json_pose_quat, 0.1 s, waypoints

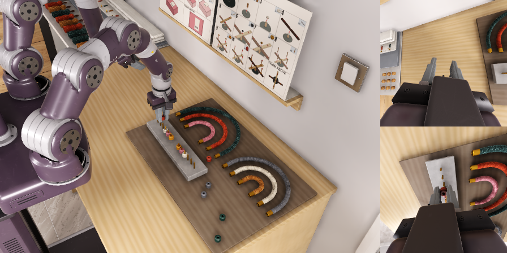R 459 66 97, 0 7 -100, 100 0 0, 18. L 483 300 203, 67 18 -72, -18 -90 -39, 36. Base. Camera 36 -864 973, 37 64 -67, 86 -50 0
{"right": {"position": [0.459, 0.066, 0.097], "rotation": [0.025, -0.705, -0.708, -0.027], "gripper": 0.018}, "left": {"position": [0.483, 0.300, 0.203], "rotation": [0.156, -0.913, 0.158, -0.342], "gripper": 0.036}, "base": [0.000, 0.000, 0.000]}

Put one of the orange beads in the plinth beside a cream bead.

{"right": {"position": [0.460, 0.065, 0.069], "rotation": [0.026, -0.707, -0.706, -0.027], "gripper": 0.013}, "base": [0.000, -0.001, 0.000]}
